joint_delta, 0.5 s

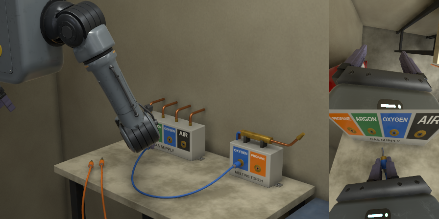R joints 12 24 -51 92 11 -49 -140, 530 -106 909, 68 10 -72, 13 -99 -1, 17. L joints -15 53 20 86 -66 -14 -129, 418 551 984, 45 -20 -87, -25 -96 9, 94. Torso joints 601. Base. Camera -1042 -1231 1674, 79 53 -31, 55 -83 -2

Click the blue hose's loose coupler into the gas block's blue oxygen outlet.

R539442450432698428486483 B500500500
